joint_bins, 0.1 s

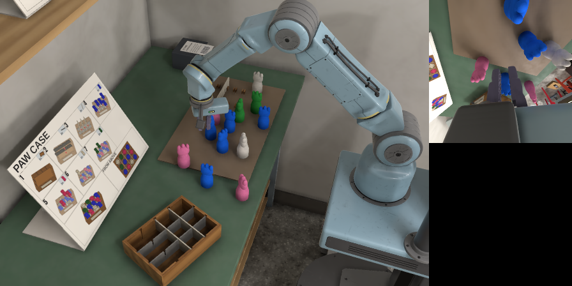R joints -9 41 -14 98 1 50 33, 597 -9 928, 0 0 -100, -86 -52 0, 13. Torso joints 542. Base. Camera 202 998 1866, 24 -69 -68, -94 -34 1

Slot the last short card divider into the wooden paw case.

136 130 126 124 129 131 125 46 128 128 128 128
